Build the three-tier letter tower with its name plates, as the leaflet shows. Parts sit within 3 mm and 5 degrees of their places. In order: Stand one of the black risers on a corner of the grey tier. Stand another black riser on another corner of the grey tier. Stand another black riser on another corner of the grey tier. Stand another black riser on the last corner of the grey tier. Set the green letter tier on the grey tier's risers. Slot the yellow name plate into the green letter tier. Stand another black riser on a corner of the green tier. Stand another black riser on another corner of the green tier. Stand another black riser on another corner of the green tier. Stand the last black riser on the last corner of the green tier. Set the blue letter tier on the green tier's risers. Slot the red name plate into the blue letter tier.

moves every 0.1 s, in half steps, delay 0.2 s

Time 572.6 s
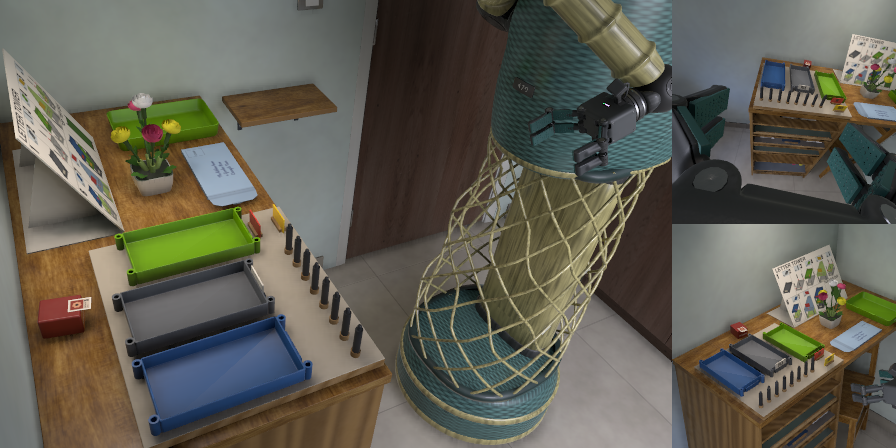C538 R610628475416540464464510593112e562539530

hold
B505500500
B516500500
B530500500
B543500500
B551500500
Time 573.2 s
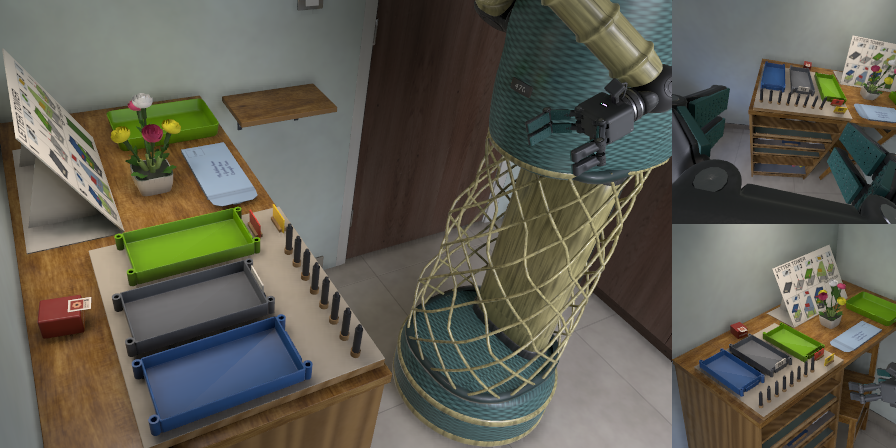C538 R605628472416540463464510593112e556539526

B553500500
B551500500
B542500500
B530500500
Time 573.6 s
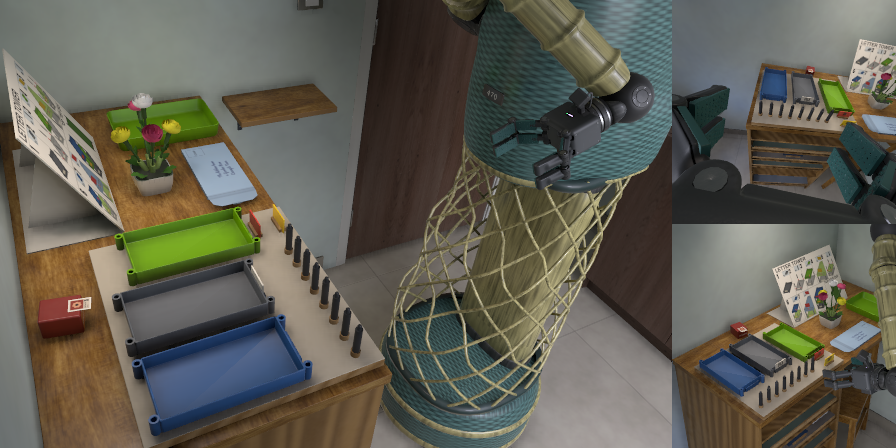C538 R585628460416540464464510593112e537539515

B516500500
hold
hold
hold
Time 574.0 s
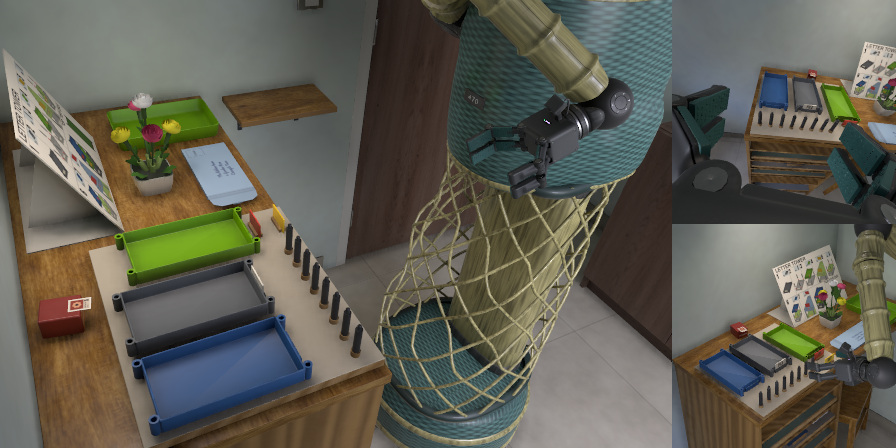C538 R578628455416541464464510593112e530540510

hold
R484502503501500497460e505476515
R470502510501498497460e509450533
R446504520504498494460e500432557
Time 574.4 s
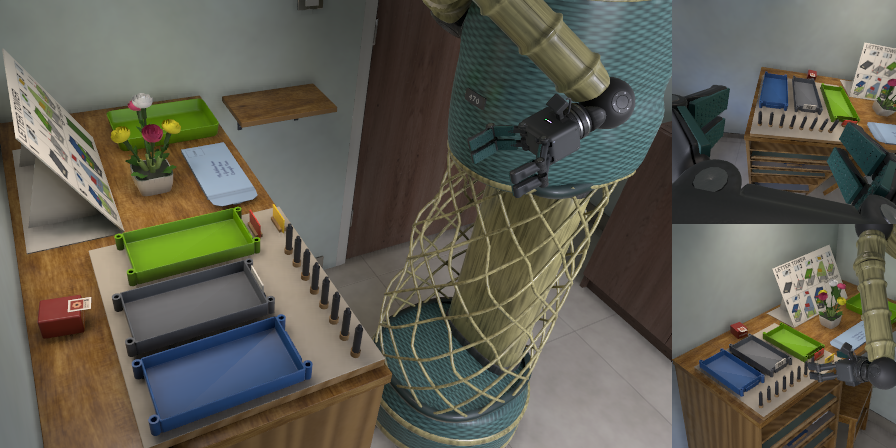C538 R577629455416541464464510593108e531538511

R420508526507498489460e463450571
R404512528508496487460e418480578
R399516527510496484470e399502582
R402516528511496482500
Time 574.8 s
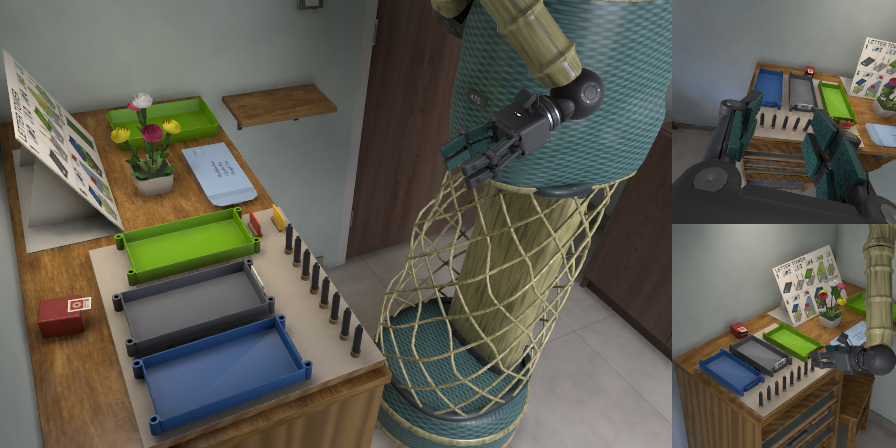C538 R561630460420547464463508592031e523528525

R408516528513494481500
R409518530513494481500
R404520528513494481500
R402526528513494481500
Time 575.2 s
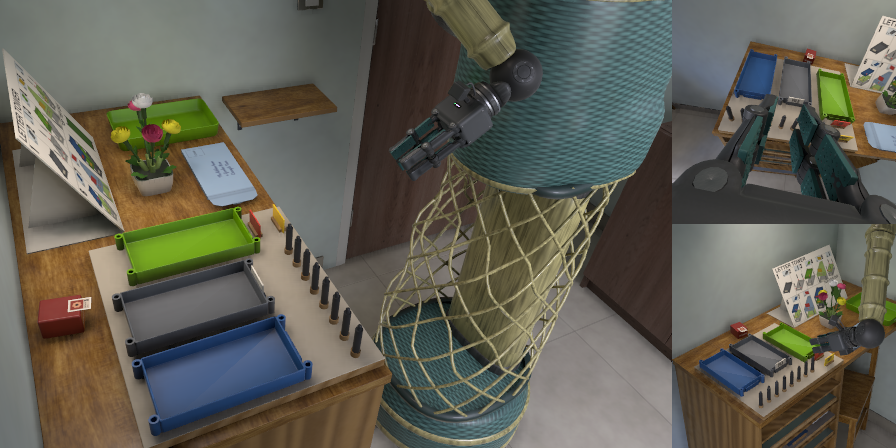C538 R540634466429561466460505592026e501531546

R406526529513494481500
R408528528511496482500
R410532528511496484500
R410536526511496484500
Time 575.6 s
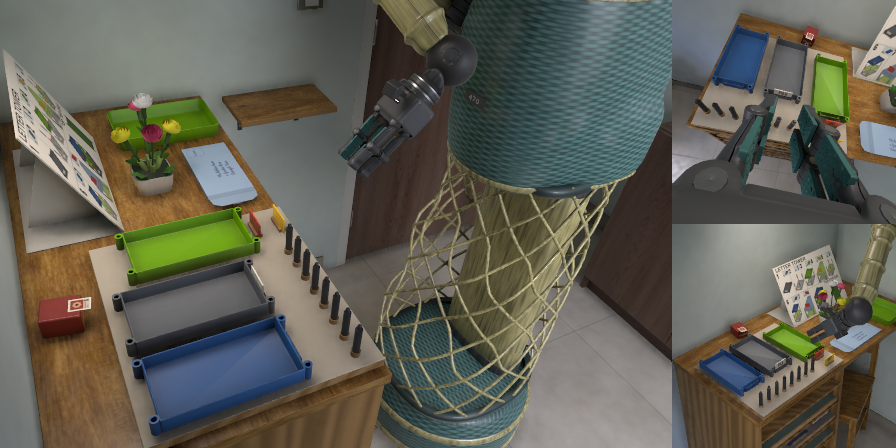C538 R519640473440574469457502590026e483539569

R413542525510496484500
R418552525508496487500
R425560523507496489500
R446568516504498494500
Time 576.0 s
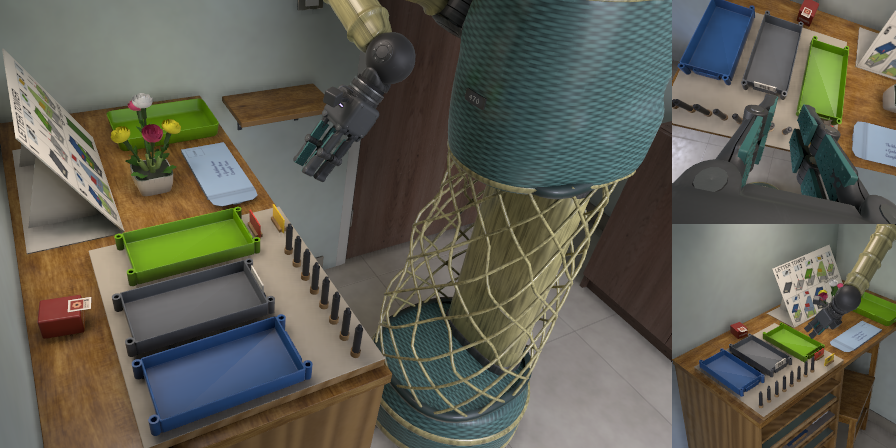C538 R500650478450583474454501589026e473548586

R465568509
R484554503
R498534501
R503514501
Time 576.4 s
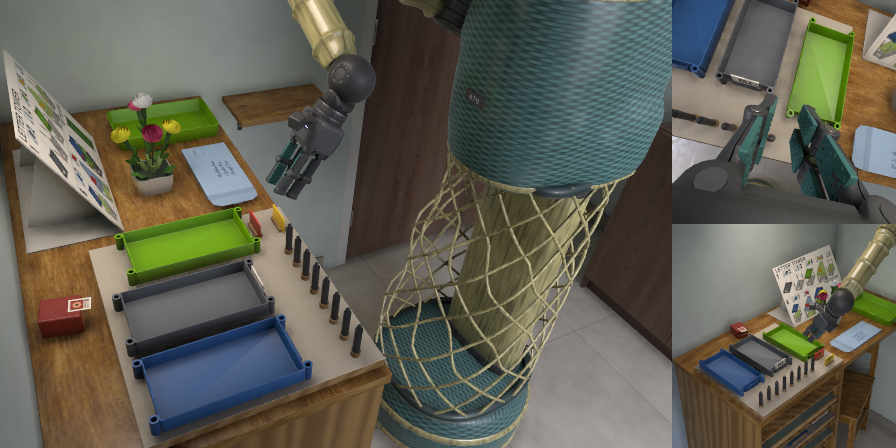C538 R491664481453585475453500588026e468557589

R503504501
hold
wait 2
R506518500
R513540502
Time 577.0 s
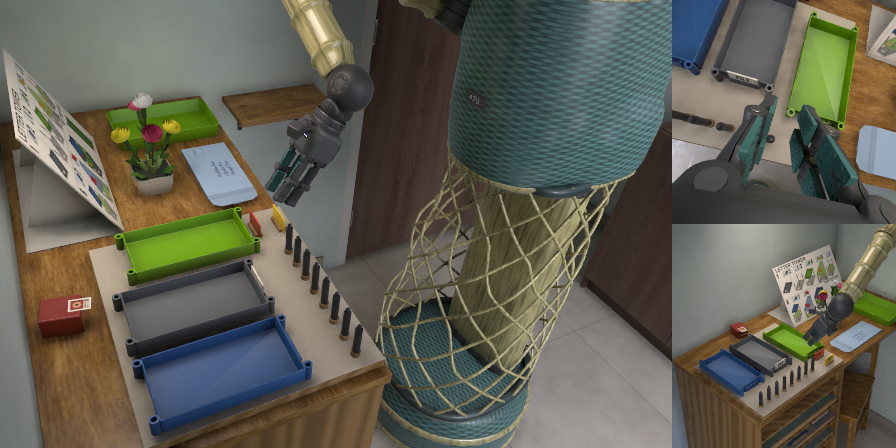C538 R491666481453584475453500589026e468558588

R516572503
R515596501
R511604503
R506588500
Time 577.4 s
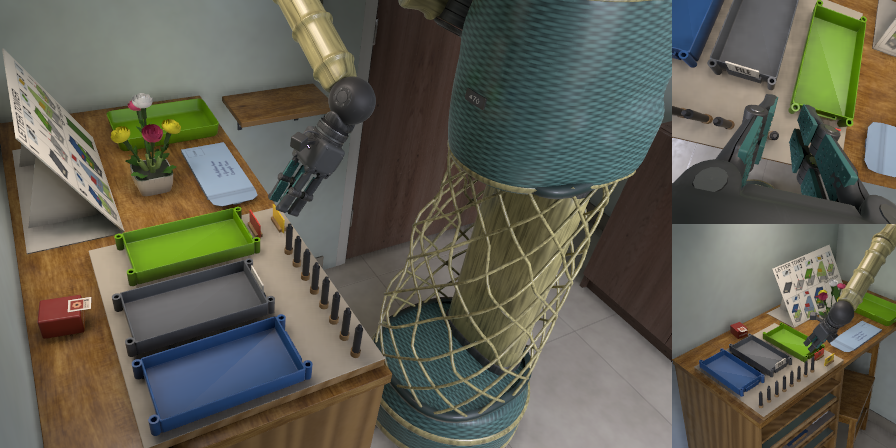C538 R494678481453584475453500589026e466567581

R504564501
R503538501
R501516502
R500504500
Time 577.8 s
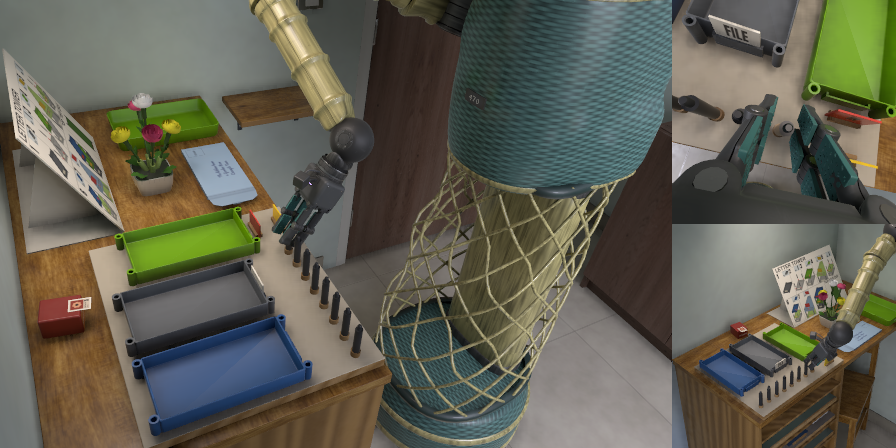C538 R495695481453584475453500589026e464577576

hold
hold
hold
R500500500502500499473
hold
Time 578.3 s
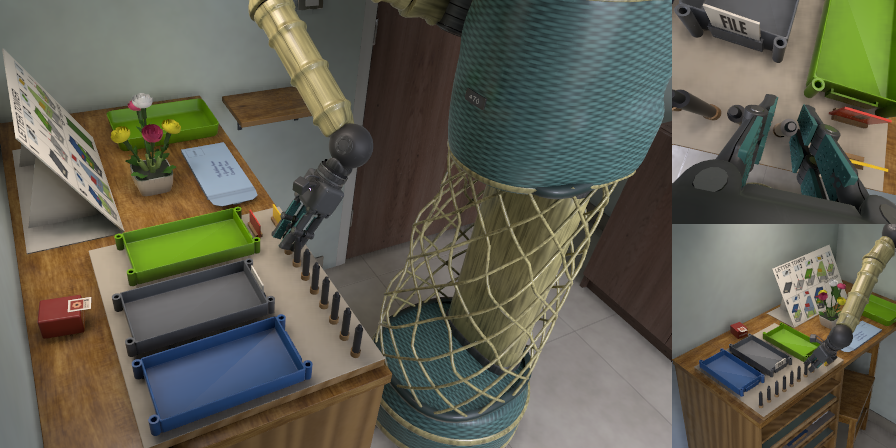C538 R495696481453584475453500588026e464578576

hold
hold
R502496499
R502484499
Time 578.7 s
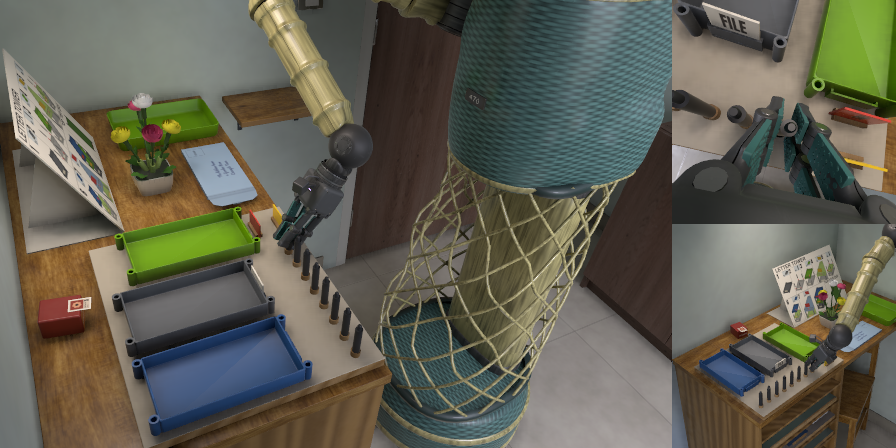C538 R495696481453585475453500588012e464578576

R497468497
R470458480
R441456463
R422464450
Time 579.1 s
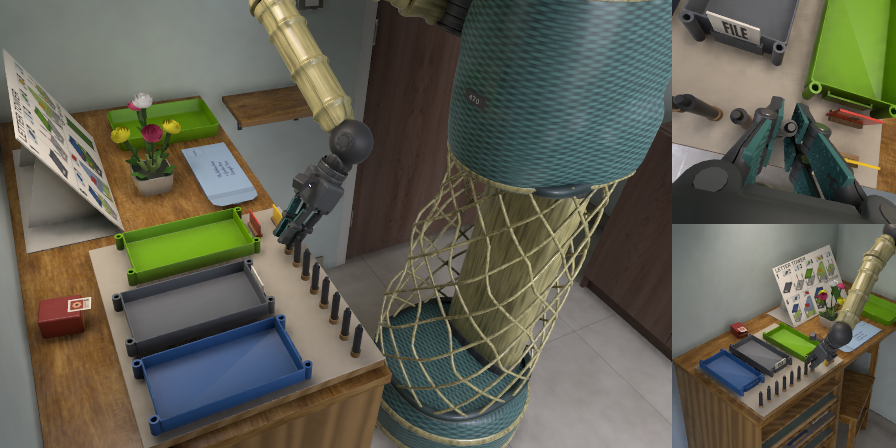C538 R494691481453585475453500588012e464574578

R415474446
R410478444
R413482447
R412486445
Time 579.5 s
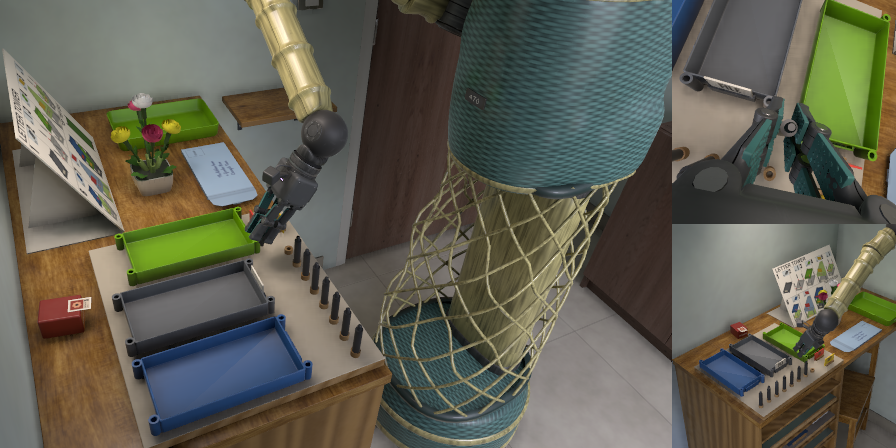C538 R477684470453585476454499589012e465570578

R412488443499498503500
R412490443e498520482
R412492445
R412496445
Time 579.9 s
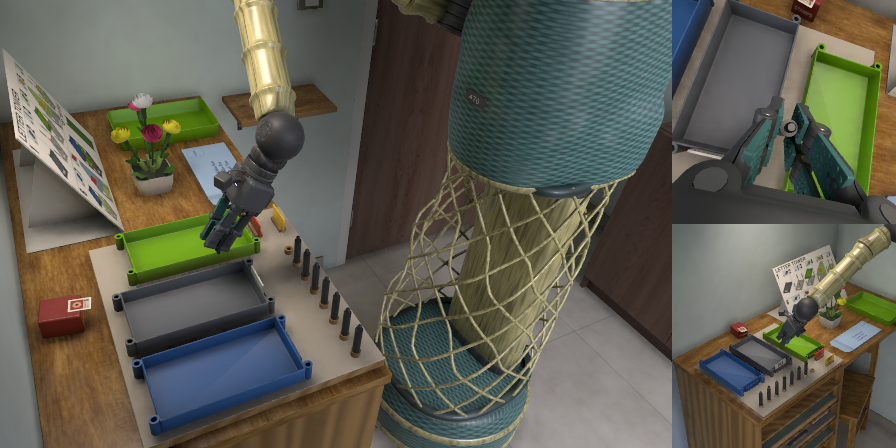C538 R457682457453585476453499588012e466573574

R412498445
R412502445
R412506445
R420514451
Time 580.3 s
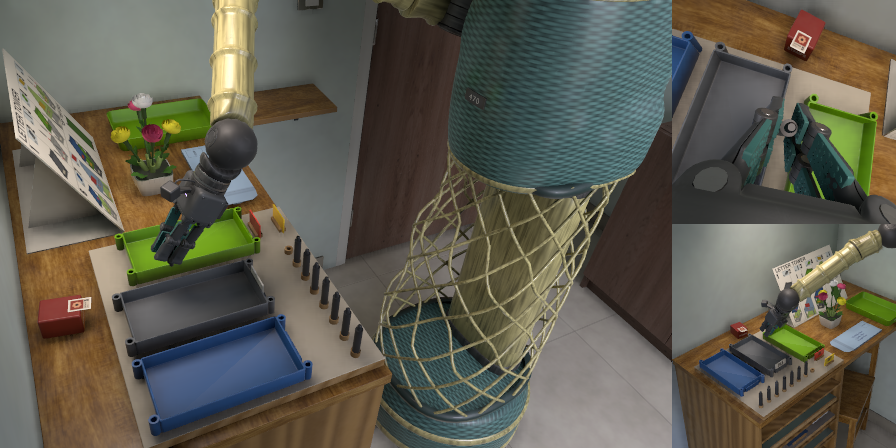C538 R438681445453585476453499588012e466579566

R433520457
R460524473
R483524487
R499516496
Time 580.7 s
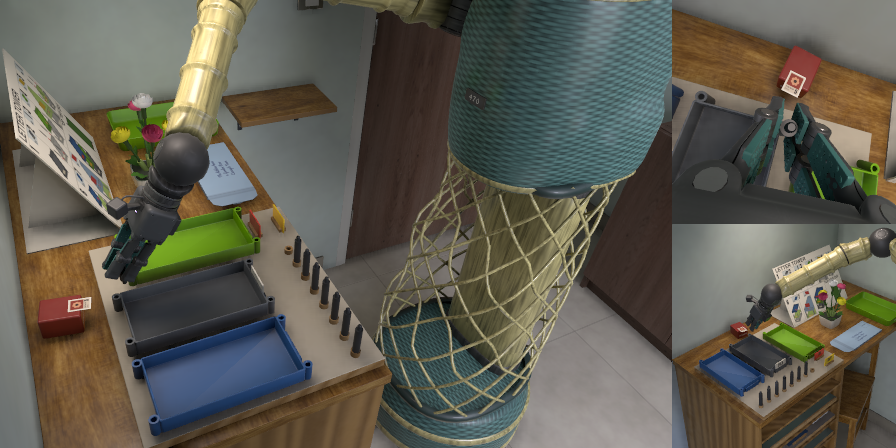C538 R422684435453585476453499588012e467587558

hold
hold
hold
R502506499
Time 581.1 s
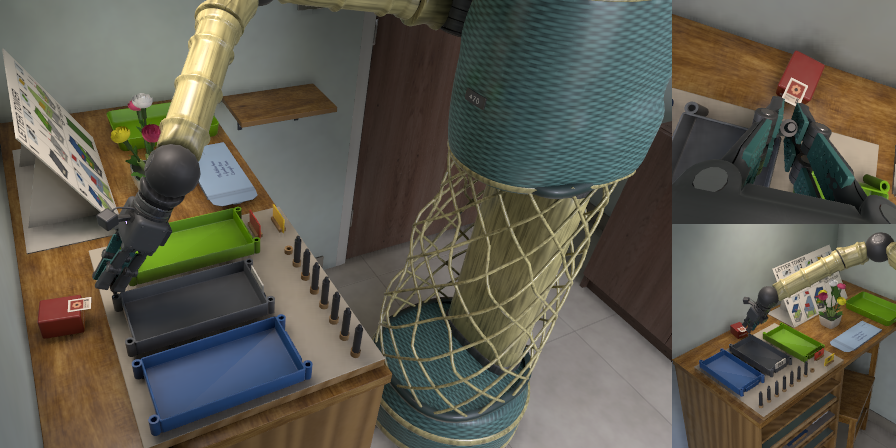C538 R421687434453585475453500588012e467589557

R501510497498500501500
R501514497
R502516499
R502518499
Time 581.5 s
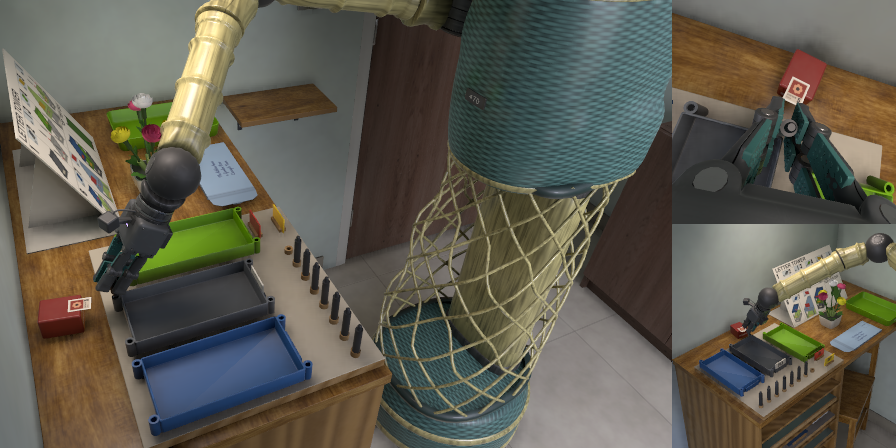C538 R421689434453584474453500588012e467590557

R502524499
R499530498
R499532498
hold
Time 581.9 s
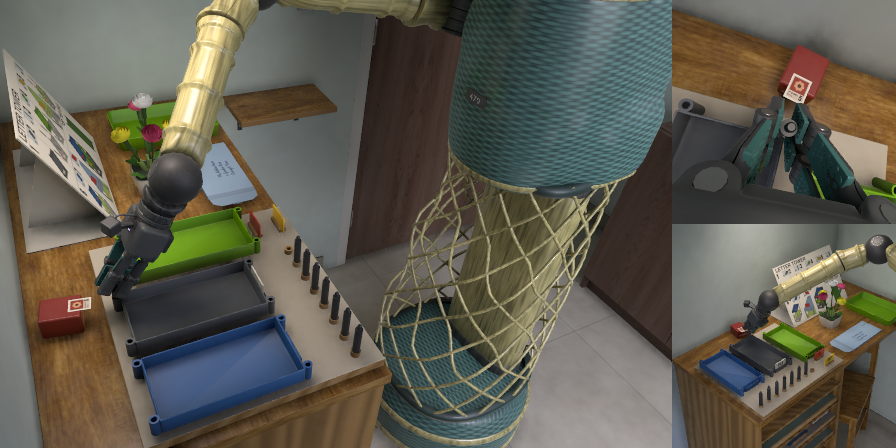C538 R421691434452584474453500588012e467591556

R499522498
R499510498
R499498498
R502496499
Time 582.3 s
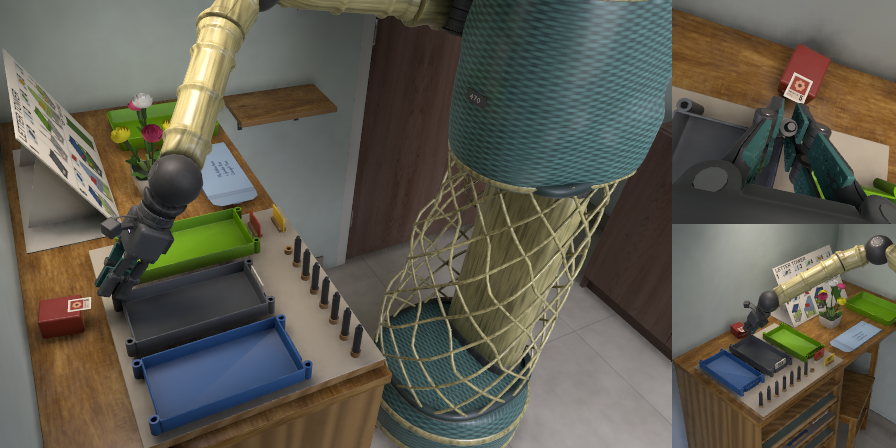C538 R421691434452584474453500588012e467591556

hold
R502496499
hold
R502496499499500498514
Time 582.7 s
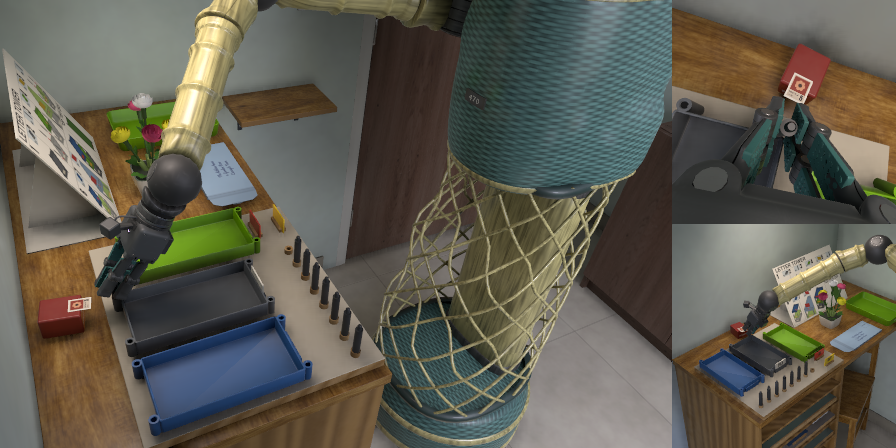C538 R421691434453584474453500588012e467591556

hold
R500498500
hold
R500498500
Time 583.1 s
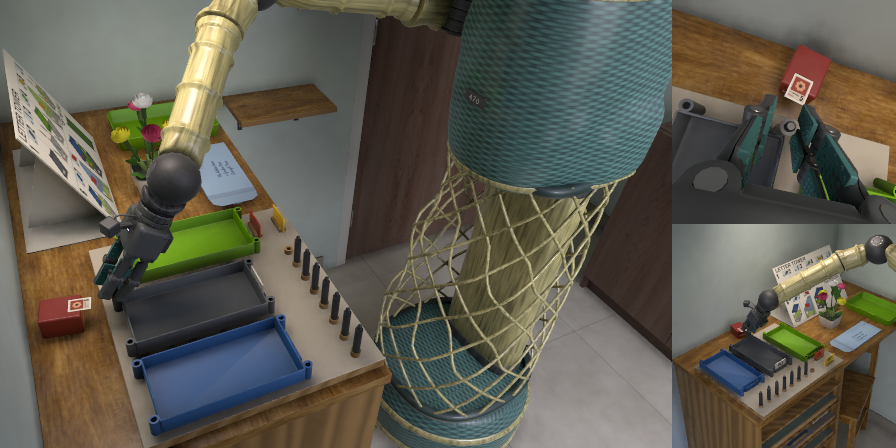C538 R421691434453585474453501588026e467591556

R504484501
R512470504
R540466520
R571472535
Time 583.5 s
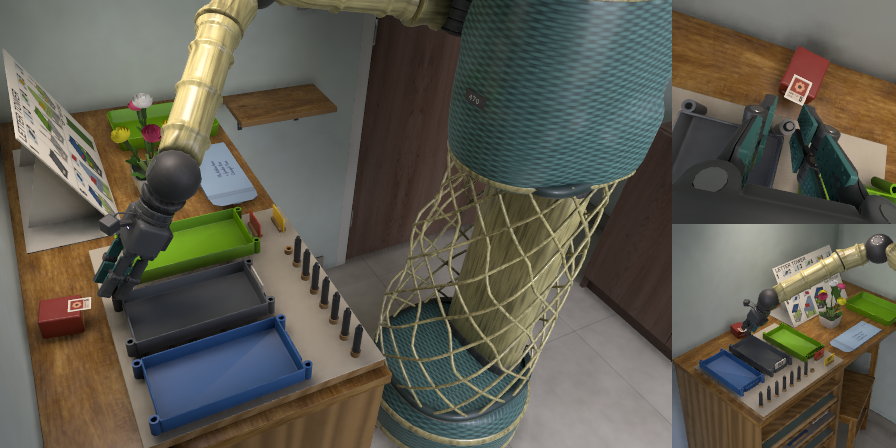C538 R422688434453584474453501588026e467589558

R590478542
R595488544
R597498544
R597502544
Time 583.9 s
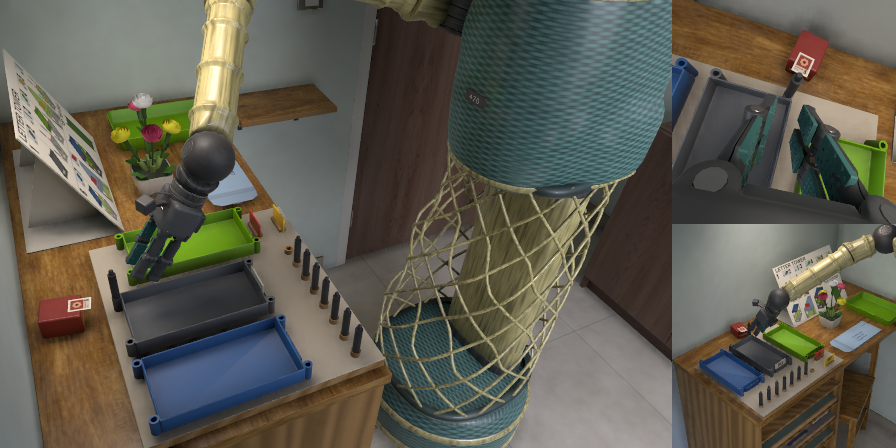C538 R439683443453584474453501588026e466579565

R597504546
R597504546
R597508546503502501500
R597510544e500492506
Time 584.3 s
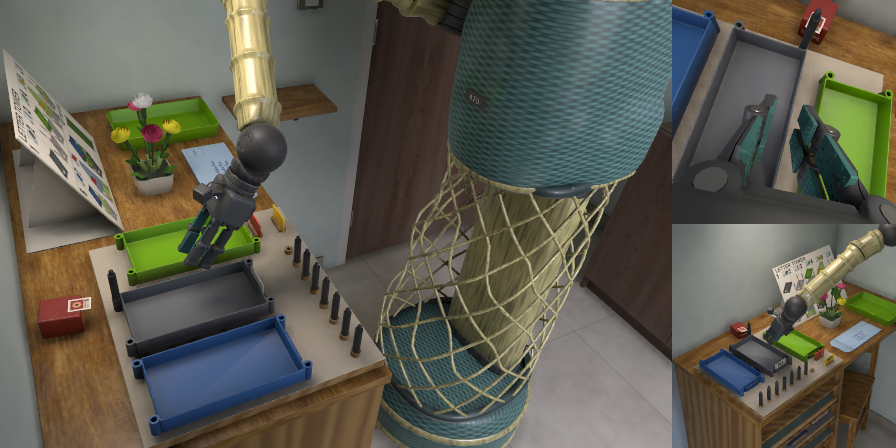C538 R460683453453584474453501588026e467573570

R599512543
R597514546
R595518544
R592524543
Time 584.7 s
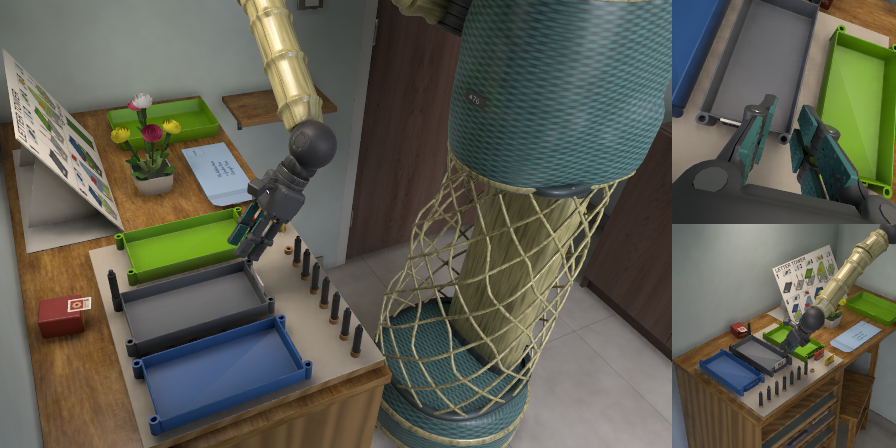C538 R481685463452584474453500588026e467572571

R582534538
R567540530
R537538517
R513532506
